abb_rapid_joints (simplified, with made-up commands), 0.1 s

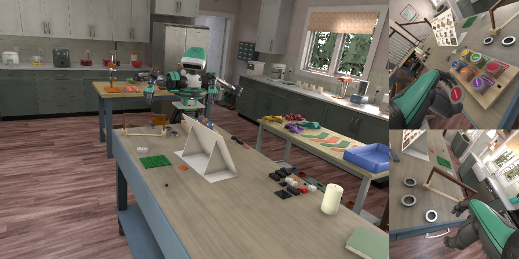R joints 83 120 -64 130 78 -75 48, 319 -495 194, 0 0 -100, 82 -57 0, 60, tips 15 9 124, 24 84 126, 6 84 125, -10 40 66, -22 39 59. L joints 84 25 -62 113 59 -97 54, 434 -25 205, -1 2 -100, -92 39 1, 44, tips 15 -19 124, 23 -78 125, 6 -78 126, -10 -43 56, -22 -42 51. Torso joints 327. Base. Camera 2387 -1125 770, -84 42 -34, 42 90 8
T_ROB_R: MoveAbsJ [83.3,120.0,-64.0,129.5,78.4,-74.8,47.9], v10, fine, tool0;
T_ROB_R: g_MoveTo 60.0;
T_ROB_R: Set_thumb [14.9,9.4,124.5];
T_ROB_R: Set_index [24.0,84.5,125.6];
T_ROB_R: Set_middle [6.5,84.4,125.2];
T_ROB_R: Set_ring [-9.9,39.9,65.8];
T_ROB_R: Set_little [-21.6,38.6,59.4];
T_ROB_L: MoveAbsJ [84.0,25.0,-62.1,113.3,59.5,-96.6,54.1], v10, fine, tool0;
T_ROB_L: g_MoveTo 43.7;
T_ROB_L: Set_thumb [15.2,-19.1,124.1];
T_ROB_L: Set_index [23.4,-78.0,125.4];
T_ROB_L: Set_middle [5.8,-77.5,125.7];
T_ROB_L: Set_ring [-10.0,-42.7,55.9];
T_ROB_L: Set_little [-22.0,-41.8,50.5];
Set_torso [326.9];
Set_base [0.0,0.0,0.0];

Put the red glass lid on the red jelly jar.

T_ROB_R: MoveAbsJ [83.0,120.0,-63.9,129.6,77.9,-75.1,48.1], v30, fine, tool0;
T_ROB_R: Set_thumb [14.9,9.2,124.5];
T_ROB_R: Set_index [23.9,84.9,125.6];
T_ROB_R: Set_middle [6.6,84.7,125.2];
T_ROB_R: Set_ring [-10.0,40.7,65.2];
T_ROB_R: Set_little [-21.1,38.7,58.8];
T_ROB_L: MoveAbsJ [84.1,17.0,-65.3,107.7,56.6,-93.8,53.1], v400, fine, tool0;
T_ROB_L: g_MoveTo 28.8;
T_ROB_L: Set_thumb [16.5,-43.9,117.2];
T_ROB_L: Set_index [22.7,-64.3,123.1];
T_ROB_L: Set_middle [5.6,-66.0,123.1];
T_ROB_L: Set_ring [-10.4,-42.2,56.6];
T_ROB_L: Set_little [-21.6,-41.9,50.4];
Set_base [-0.1,0.0,0.0];
